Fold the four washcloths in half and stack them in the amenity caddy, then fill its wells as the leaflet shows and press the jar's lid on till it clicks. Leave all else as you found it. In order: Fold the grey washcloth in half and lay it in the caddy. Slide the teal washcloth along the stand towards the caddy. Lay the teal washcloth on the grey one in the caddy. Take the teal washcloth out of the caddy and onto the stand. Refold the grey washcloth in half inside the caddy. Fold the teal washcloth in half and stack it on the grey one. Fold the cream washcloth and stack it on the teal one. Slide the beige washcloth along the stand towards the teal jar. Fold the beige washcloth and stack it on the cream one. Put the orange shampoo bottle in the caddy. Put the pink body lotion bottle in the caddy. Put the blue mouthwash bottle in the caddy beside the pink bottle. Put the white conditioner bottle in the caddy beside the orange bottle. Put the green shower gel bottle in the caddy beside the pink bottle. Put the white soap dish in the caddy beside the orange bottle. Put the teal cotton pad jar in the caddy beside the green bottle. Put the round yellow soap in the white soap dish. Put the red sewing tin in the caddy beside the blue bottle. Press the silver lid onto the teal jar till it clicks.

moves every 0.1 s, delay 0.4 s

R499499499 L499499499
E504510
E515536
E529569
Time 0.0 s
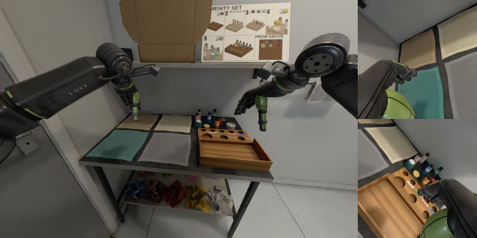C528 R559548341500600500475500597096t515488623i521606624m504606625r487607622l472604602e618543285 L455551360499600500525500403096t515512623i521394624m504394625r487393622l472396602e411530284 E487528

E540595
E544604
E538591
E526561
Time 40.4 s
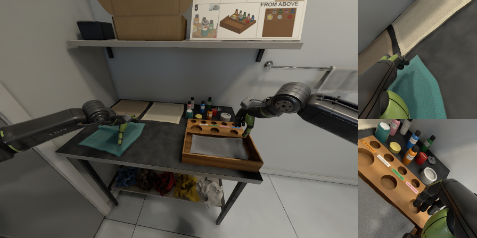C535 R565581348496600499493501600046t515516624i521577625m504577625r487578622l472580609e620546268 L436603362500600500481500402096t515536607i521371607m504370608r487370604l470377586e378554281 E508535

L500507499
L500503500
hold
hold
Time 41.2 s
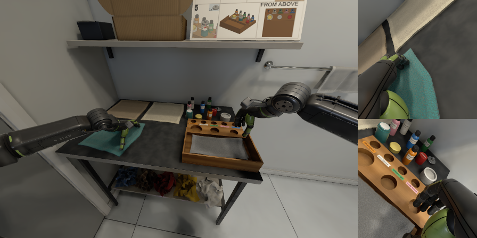C535 R565581348496600499493501600046t515516624i521577625m504577625r487578622l472580609e620546269 L436611362500600501481501402096t515537606i521371607m504370608r487370604l470377586e378556281 E508535

Lt499499500
hold
L500501499t498499500
L504501498t498499501
L508501497
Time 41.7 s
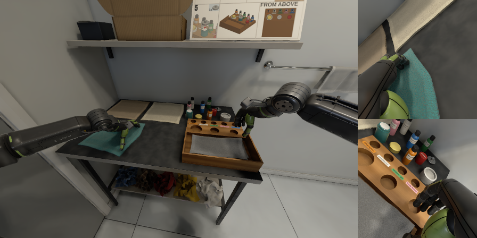C535 R565581348496600499493501600046t515516624i521577625m504577625r487578622l472580609e620546269 L436611362500600501481501402096t516537605i521371607m504370608r487370604l470377586e378556281 E508535

L514501496
L519501496
L521501496t506499502
L521501496t507499502
L521500496t507499501
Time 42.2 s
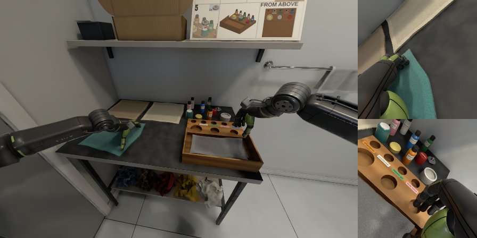C535 R565581348496600499493501600046t515516624i521577625m504577625r487578622l472580609e621546269 L439611362500600501481501402096t510536605i521371607m504370608r487370604l470377586e379556283 E508535

L520500496t506499501
L518500496t501500500
L516500496t499501500
L512499497m502501501
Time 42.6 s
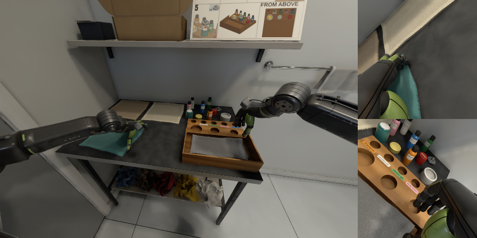C535 R565581348496600499493501600046t515516624i521577625m504577625r487578622l472580609e620546269 L447611360500600501481501402096t515536607i521371607m503369608r487370604l470377586e382557287 E508535

L508499498t499501499m503501501
hold
L502500499e500496501
hold
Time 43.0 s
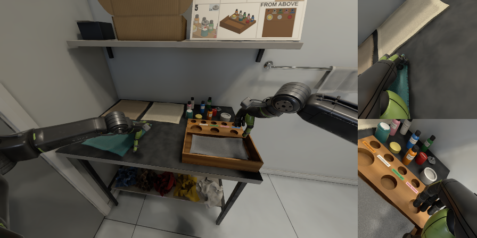C535 R565581348496600499493501600046t515516624i521577625m504577625r487578622l472580609e620546269 L453611359500600502482502402096t515536606i521371607m503369608r487370604l470377586e385557290 E508535

hold
L499493499
L497488500500501500500m503501501
L492489503m501501501
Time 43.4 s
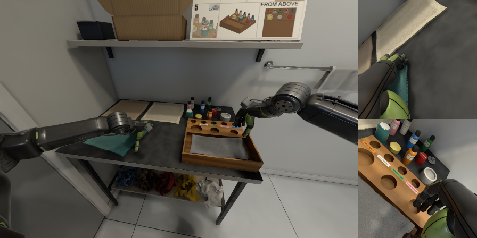C535 R565581348496600499493501600046t515516624i521577625m504577625r487578622l472580609e620546269 L454611359500600502482502402096t515537606i521371607m504369608r487370604l470377586e385556291 E508535

L486495505500502500500m499500500
L479498507500503500500
L474499508500504500500
L475499508500504500500
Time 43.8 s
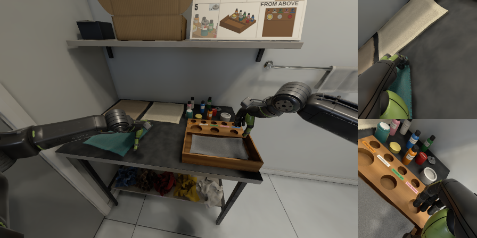C535 R565581348496600499493501600046t515516624i521577625m504577625r487578622l472580609e620546268 L453608360500600502481502402096t515537606i521371607m506370609r487370604l470377586e384555290 E508535

L478499507500503500500
L485502505
L491505503
L496506501
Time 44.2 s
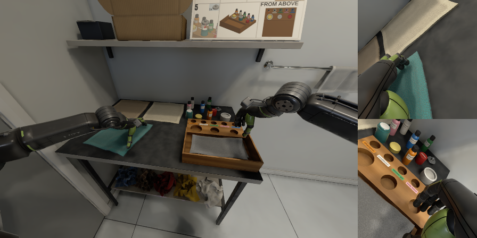C535 R565581348496600499493501600046t515516624i521577625m504577625r487578622l472580609e620546268 L443608363500600502476502403096t515537606i521371607m505370609r487370604l470377586e381555285 E508535

L498506500500500500500
L500504499
L500503499t500499501
Lm499500500
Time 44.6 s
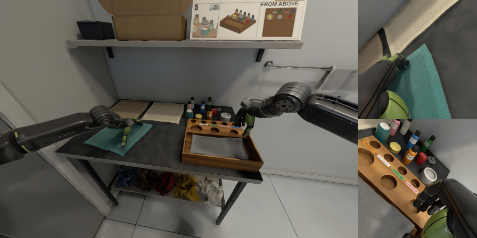C535 R565581348496600499493501600046t515516624i521577625m504577625r487578622l472580609e620546268 L438610365501600501474502403096t515537606i521371607m505370608r487370604l470377586e380556283 E508535

hold
Lm499500500
hold
L501503499
L505503498501499500500m499500500
L512504497t500499502
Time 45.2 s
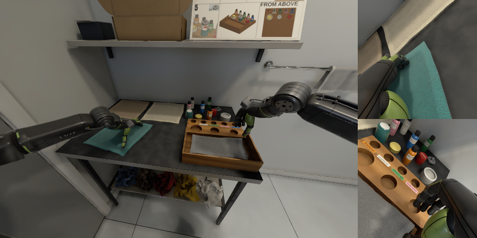C535 R565581348496600499493501600046t515516624i521577625m504577625r487578622l472580609e620546269 L438611365500600501474501403096t515537605i521371607m504370608r487370604l470377585e380556284 E508535

R500499500 L520504496500498500500
L526503494500496500500
L530503493501496499500t508499501
L531504492501496499500t510499501m503501501
L531503492501495500500t512499501
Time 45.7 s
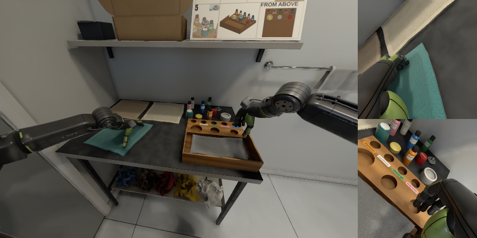C535 R565581348496600499493501600046t515516624i521577625m504577625r487578622l472580609e621546269 L442611365500600501476501403096t509536606i521370607m502369607r487370604l470376585e382556286 E508535

L530503491500495500500t513499501i501500500m504501501e514498516
L525503493500496499500t513499501m504502501e511499512
L517503494501497499500t512498502
L510503495
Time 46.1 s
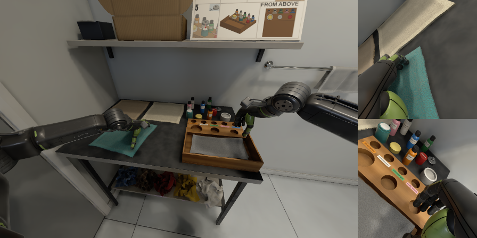C535 R565581348496600499493501600046t515516624i521577625m504577625r487578622l472580609e620546269 L453611363500600501482501402096t509536605i521370607m502369607r487370604l470376585e386557292 E508535

Lm503502502
hold
Lt509497503
L505503497m502503502
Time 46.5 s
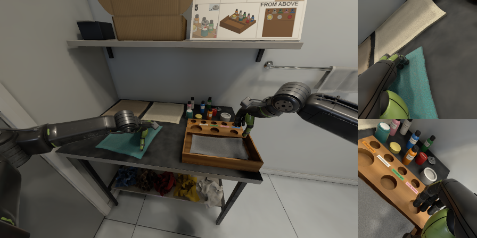C535 R565581348496600499493501600046t515516624i521577625m504577625r487578622l472580609e620546269 L459611361500600501486501401096t515537605i521370607m504369607r487370604l470376585e390556295 E508535

L511504497500498500500t508496503
L519504496500497500500
L528504495500496500500t507496502
L534504495500496500500
L537504495501495500500m504503501
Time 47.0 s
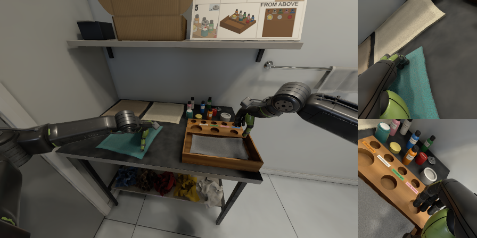C535 R565581348496600499493501600046t515516624i521577625m504577625r487578622l472580609e621546269 L461611361500600501487501401096t516537605i521370607m504369608r487370604l469376585e391556296 E508535

L537504494500495500500
L537504494500495500500t507498501
L536504494501495500500
L528504495501496500500
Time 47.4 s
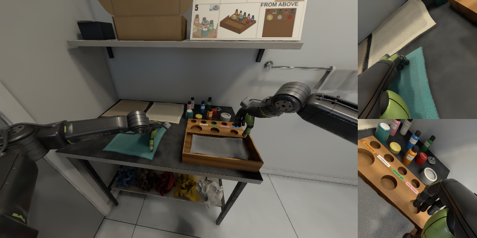C535 R565581348496600499493501600046t515516624i521577625m504577625r487578622l472580609e620546269 L472611360500600501493501400096t515536606i521370607m503369608r487370604l469376585e399557304 E508535

L519504496i499500501
L511504497
L506504497t507499500m503502502
hold
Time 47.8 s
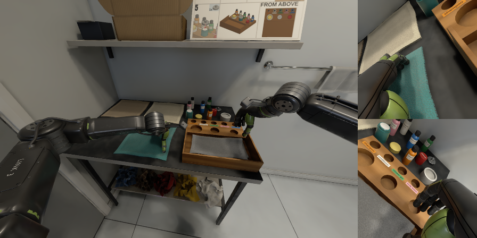C535 R565581348496600499493501600046t515516624i521577625m504577625r487578622l472580609e620546269 L485611359500600501499501400096t515536606i522370607m504370608r487370604l469376584e410557310 E508535

hold
R495499500 L502494497500500500500
R488498502 L500484498500502500500t506500500i500501500
R479498503e490494513 L495477500500503500500t502501499m501502501
R471497504 L489476500500504500500t496502499i500500499m498499499
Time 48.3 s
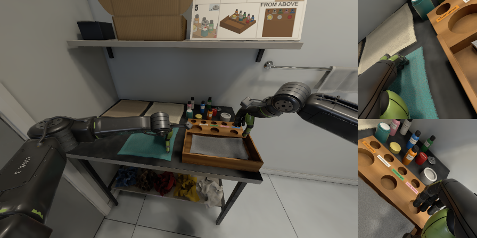C535 R565581348496600499493501600046t515516624i521577625m504577625r487578622l472580609e620546269 L487611359500600501499501400096t515536606i521370607m504370608r487370604l469376584e412557311 E508535

R465498504500500500500 L486479500500506500500t495501500m497498499
R463499504 L485484501500506499500
R462500505 L483487501500506499500
R461499505 L482488501500506499500t499500500
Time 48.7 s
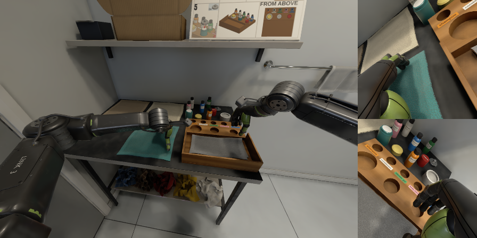C535 R558581349496600499493501600046t515516624i521577625m504577625r487578622l472580609e616544274 L485605359500600500496500400096t520536606i521371607m507372610r487370604l469376584e409553309 E508535

R459499504e474494522 L481489502500506499500
R459500504e472493521 L480491502500506499500
R458500505e469494521 L479492502500506499500
R457500505 L478492502500506499500
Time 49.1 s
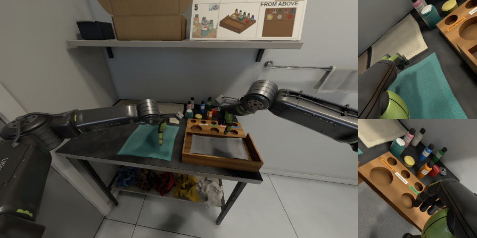C535 R542581351496600498493501600046t515516624i521577625m504577625r487578622l472580609e606543284 L479598359501600500487500401096t516536606i521370607m504370609r487370604l469376584e401551305 E508535

R458500504 L478492502500506499500
R459501504 L477492502500505499500
R460501504 L476492502500504500500
R461502504 L475492502499504500500
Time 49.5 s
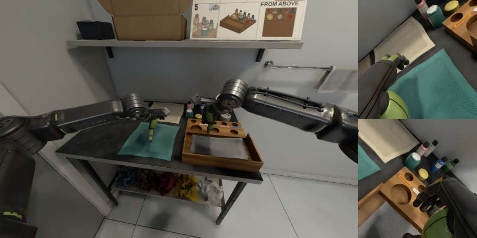C535 R524581353496600498493501600046t515516624i521577625m504577625r487578622l472580609e593540293 L470595360502600500478500403096t515536606i521370607m504370609r487370604l469376584e394551299 E508535

R462504503e465499511 L474492502499503499500
R464506503e466500509 L473492503500503500500
R467507503e469502507 L473493503500502500500
R472508502e473503505 L476494502499502500500
